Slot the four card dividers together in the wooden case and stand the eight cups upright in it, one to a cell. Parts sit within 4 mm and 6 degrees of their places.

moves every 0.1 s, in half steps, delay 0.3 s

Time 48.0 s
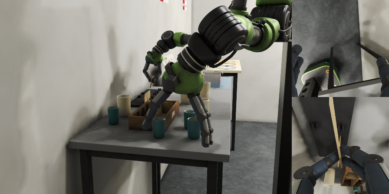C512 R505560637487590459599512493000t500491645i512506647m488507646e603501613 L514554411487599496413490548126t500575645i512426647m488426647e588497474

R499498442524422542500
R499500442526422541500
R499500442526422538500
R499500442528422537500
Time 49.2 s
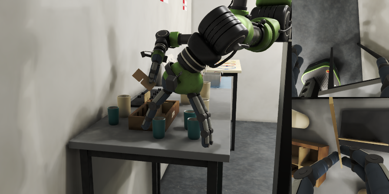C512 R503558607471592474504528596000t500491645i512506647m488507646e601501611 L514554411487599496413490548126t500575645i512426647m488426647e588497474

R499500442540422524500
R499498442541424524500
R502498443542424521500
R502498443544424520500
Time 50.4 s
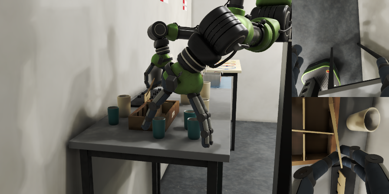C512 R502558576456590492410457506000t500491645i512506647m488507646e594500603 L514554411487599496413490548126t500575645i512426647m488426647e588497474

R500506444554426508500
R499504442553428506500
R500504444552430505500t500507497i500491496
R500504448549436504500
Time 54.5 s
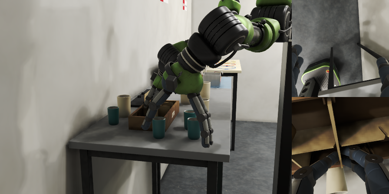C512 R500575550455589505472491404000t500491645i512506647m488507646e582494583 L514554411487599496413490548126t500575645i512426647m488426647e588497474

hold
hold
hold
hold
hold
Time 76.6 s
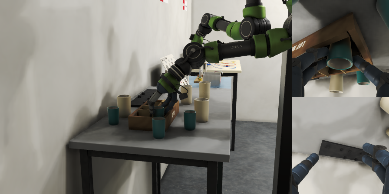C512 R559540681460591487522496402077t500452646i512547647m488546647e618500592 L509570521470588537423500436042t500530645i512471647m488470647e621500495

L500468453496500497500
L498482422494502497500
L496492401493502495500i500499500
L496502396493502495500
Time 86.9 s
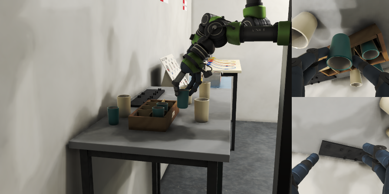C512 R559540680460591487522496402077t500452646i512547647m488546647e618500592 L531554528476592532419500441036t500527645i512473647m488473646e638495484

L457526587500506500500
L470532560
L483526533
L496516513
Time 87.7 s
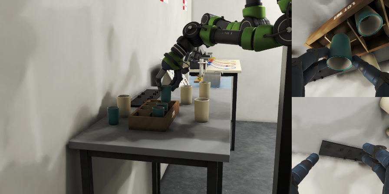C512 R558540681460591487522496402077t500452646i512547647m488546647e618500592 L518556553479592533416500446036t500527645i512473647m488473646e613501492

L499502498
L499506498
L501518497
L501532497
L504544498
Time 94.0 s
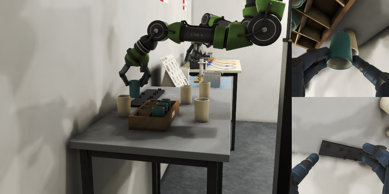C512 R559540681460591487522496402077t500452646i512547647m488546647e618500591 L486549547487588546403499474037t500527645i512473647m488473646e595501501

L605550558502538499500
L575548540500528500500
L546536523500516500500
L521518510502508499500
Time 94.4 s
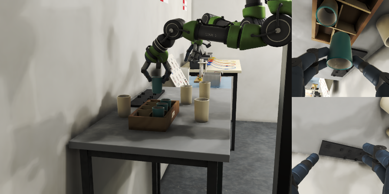C512 R558540681460591487522496402077t500452646i512547647m488546647e618500592 L511549563503588547400500506037t500527645i512473647m488473646e605502498

hold
hold
hold
L500502500
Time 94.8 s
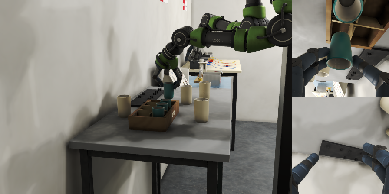C512 R559540681460591487522496402077t500452646i512547647m488546647e618500592 L521556568509588546402500519037t500527645i512473647m488473646e608502496

L501506502
L501518502
L503530501
L502544499
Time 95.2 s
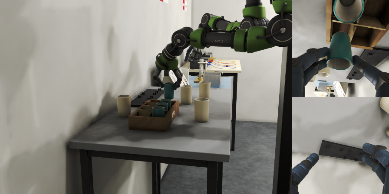C512 R558540681460591487522496402077t500452646i512547647m488546647e618500592 L521556568509588547402500520037t500527645i512473647m488473646e608502496

L502550499
L501550497
L501544497
L504532498
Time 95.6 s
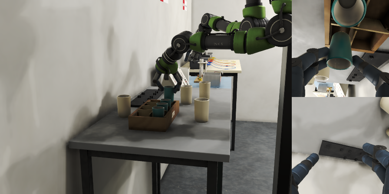C512 R559540681460591487522496402077t500452646i512547647m488546647e618500592 L521560569509588547402500520037t500527645i512473647m488473646e608502497

L504518498
hold
hold
L502500499
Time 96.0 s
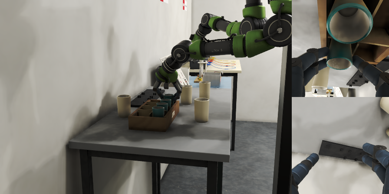C512 R558540681460591487522496402077t500452646i512547647m488546647e618500592 L521569569509588547402500520037t500527645i512473647m488473646e606502497

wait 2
L502500499500496500500t500493499i500506499m500505499
L502500499500494500500t500498500i500502500m500502500
Lt500501500i500499500m500499500
L504498498t500502500i500498500m500498500
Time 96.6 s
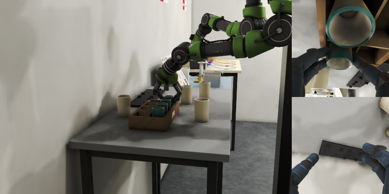C512 R559540681460591487522496402077t500452646i512547647m488546647e618500592 L521570569509588547402500520037t500527645i512473647m488473646e606502497

L504492498t500503500i500496500m500496500
L504480498t500504500i500494500m500495500
L505460504t500512500i500485500m500488500
L509442513t500516500i500482500m500484500
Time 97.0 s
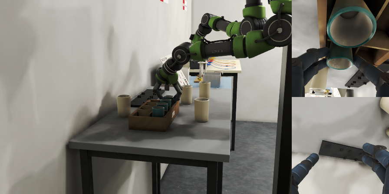C512 R558540681460591487522496402077t500452646i512547647m488546647e618500592 L521570569508588547401500517040t500530646i512473647m488472647e607502497

L522444538i500486500
L539458566504500500500t500508500m500492500
L555476598506502499500
L567488621508502498500
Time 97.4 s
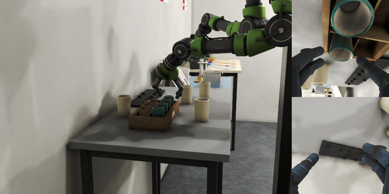C512 R558540681460591487522496402077t500452646i512547647m488546647e618500592 L522565570508588547401500517062t500540646i512460647m488461647e608502496

L575496632508502498500
L578500633508502498500
L572498625508502498500
L563498609
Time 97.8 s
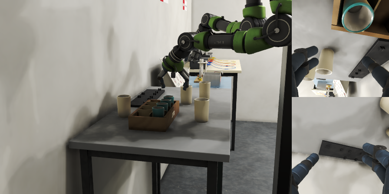C512 R559540681460591487522496402077t500452646i512547647m488546647e618500592 L530559585509587549402500517077t500548646i512453647m488454647e606502497

L547498577504500500500
L528498546504500500500
L515500519
hold
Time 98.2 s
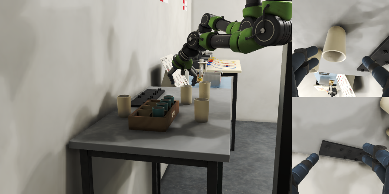C512 R559540681460591487522496402077t500452646i512547647m488546647e618500592 L542559607510585552402500518078t500548646i512453647m488454647e601502503

hold
hold
L501498497
hold
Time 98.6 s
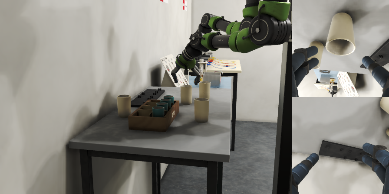C512 R559541681460591487522496402077t500452646i512547647m488546647e618500592 L546559614510584553402500518078t500548646i512453647m488454647e600501506

hold
hold
L501498497
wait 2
L503506496t500496500i500505500m500505500
L503514496
L503532496t500496500
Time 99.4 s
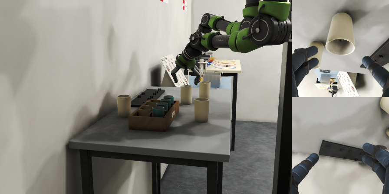C512 R559540681460591487522496402077t500452646i512547647m488546647e618500592 L545559613510584554402500518078t500548646i512453647m488454647e600501506

L501544497t500495500i500505500m500505500
L501544497t500495500i500505500m500505500
L501532497t500495500i500505500m500505500
Lt500495500i500505500m500505500
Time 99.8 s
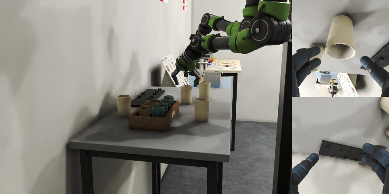C512 R559540681460591487522496402077t500452646i512547647m488546647e618500592 L546563613510584554402500518069t500544646i512457647m488458647e600501506

L502504499500500500500t500495500i500505500m500505500
Lt500495500i500505500m500505500
Lt500495500i500505500m500505500
Lt500499500i500505500m500501500
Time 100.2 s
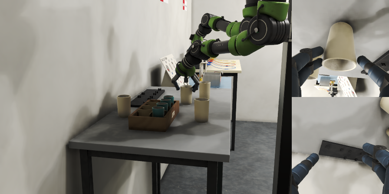C512 R558540681460591487522496402077t500452646i512547647m488546647e618500592 L545568613510584554402500518057t500538646i512463647m488464647e600501507

Lt500498499i500501499m500502499
L502494499t500495499i500503499m500504499
L501484497t500491498i500505499m500507499
L494460489500494500500t500490498i500507499m500507499
L484434477500488500500m500508499
L462412452500472500500
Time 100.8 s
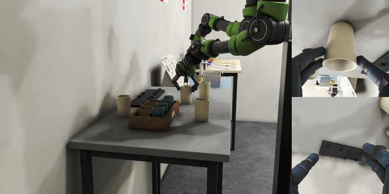C512 R559540681460591487522496402077t500452646i512547647m488546647e618500592 L545568613510584553402500518052t500536645i512467646m488466647e599501507

L440402428500456500500i500507499
L420410406498440501500
L408430392498432501500
L402458389498428501500
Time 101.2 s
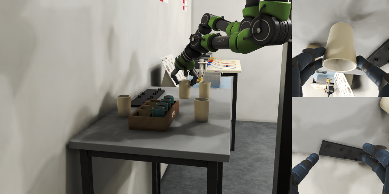C512 R558541681460591487522496402077t500452646i512547647m488546647e618500592 L542559610506584554401500511050t500534645i512467646m488466647e601501504

L399480388498426501500
L405492394498430501500
L414500403498436501500
L435514426498452501500
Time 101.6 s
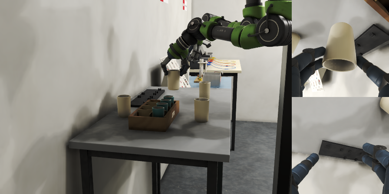C512 R559540681460591487522496402077t500452646i512547647m488546647e618500592 L527546592486584552404500474050t500534645i512467646m488466647e604502499

L456528451498466501500
L479534473
L494530488500492500500
hold
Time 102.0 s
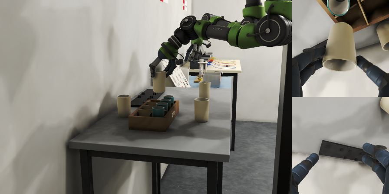C512 R558540681460591487522496402077t500452646i512547647m488546647e618500592 L511546575468584543420500439050t500534645i512467646m488466647e603502500

hold
L502500499
hold
hold
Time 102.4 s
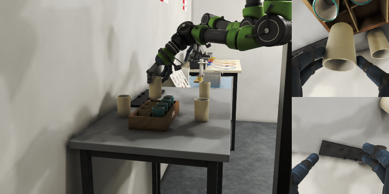C512 R558540681460591487522496402077t500452646i512547647m488546647e618500592 L508551572465585540425500433050t500534645i512467646m488466647e602502501

L502502499
L504506500
L504518500
L504530500
L504544498
L502550499
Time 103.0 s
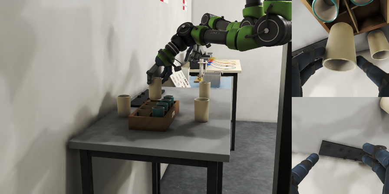C512 R558540681460591487522496402077t500452646i512547647m488546647e618500592 L508552572465585540426500433050t500534645i512467646m488466647e602502501

L502550499
L501542497
L503530496
L504518498
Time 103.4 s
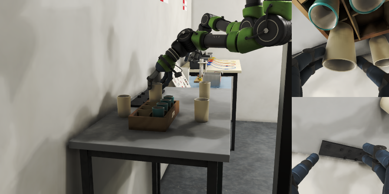C512 R558540681460591487522496402077t500452646i512547647m488546647e618500592 L508559573465585540425500433050t500534645i512467646m488466647e602502501

L502506499
hold
hold
L502500499500498500500t500494499i500505499m500506499
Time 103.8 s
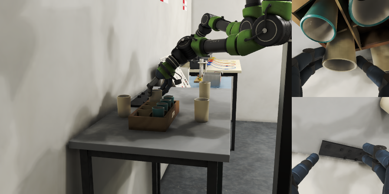C512 R558540681460591487522496402077t500452646i512547647m488546647e618500592 L508565572465585540425500433050t500534645i512467646m488466647e601502502

L502498499500494500500t500498500i500502500m500502500
Lt500501500i500499500m500499500
Lt500502500i500498500m500498500
L504492498t500503500i500496500m500496500
L504482498t500504500i500495500m500495500
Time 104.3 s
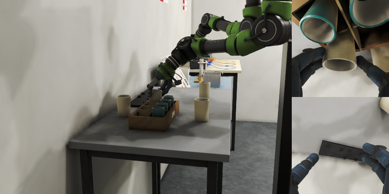C512 R558540681460591487522496402077t500452646i512547647m488546647e618500592 L508566572464585539426500432051t500535645i512467646m488466647e601502502

L499460498t500511500i500488500m500489500
L491442496500496500500m500490500
L464438487501488502500
L435448479502478504500
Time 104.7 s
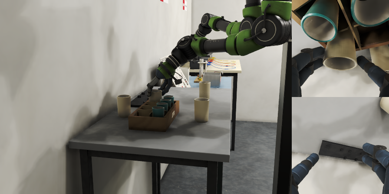C512 R558540681460591487522496402077t500452646i512547647m488546647e618500592 L508564572464585539427500431058t500538645i512463647m488463647e601502502

L398468469503468505500
L378488464504462507500
L374512462505460509500
L388528466505464509500
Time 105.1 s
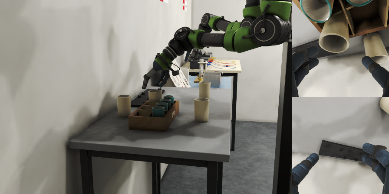C512 R559540681460591487522496402077t500452646i512547647m488546647e618500592 L502555571461584537432500427077t500547645i512454647m488453647e599501504

L421532473504474507500
L455526483503484505500
L482514491
hold
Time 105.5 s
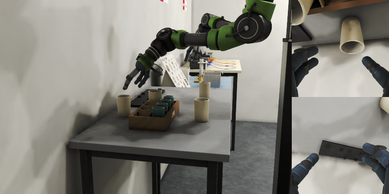C512 R558541681460591487522496402077t500452646i512547647m488546647e618500592 L481556565449581529450500414077t500548645i512453647m488453647e586499512

L501500497
hold
hold
L502506499t500495500i500504500m500504500
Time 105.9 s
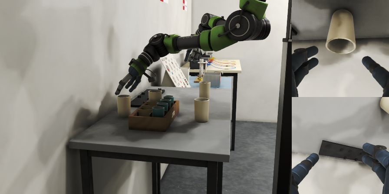C512 R559540681460591487522496402077t500452646i512547647m488546647e618500591 L474559563446580526456500410077t500548645i512453647m488453647e582497515

L502514499i500505500m500505500
L504532498t500495500i500505500
L504546498t500495500i500505500m500505500
L504544498t500495500i500505500m500505500
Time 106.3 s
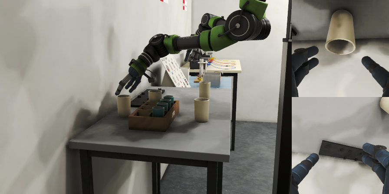C512 R558540681460591487522496402077t500452646i512547647m488546647e618500591 L474560562446580526456500410074t500546645i512455647m488455647e582497515

L501532497t500495500i500505500m500505500
L501516497t500495500i500505500m500505500
Lt500495500i500505500m500505500
Lt500495500i500505500m500505500
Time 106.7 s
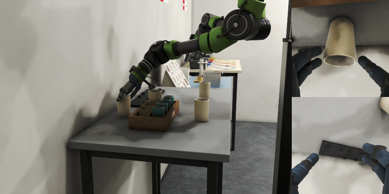C512 R559540681460591487522496402077t500452646i512547647m488546647e618500591 L475566562446580526456500410063t500540645i512460647m488460647e580497516

Lt500495500i500505500m500505500
Lt500499500i500501500m500501500
L502498499t500496499i500503499m500503499
L502492499t500492499i500505499m500506499
L503482496t500491498i500507499m500507499
L509456486
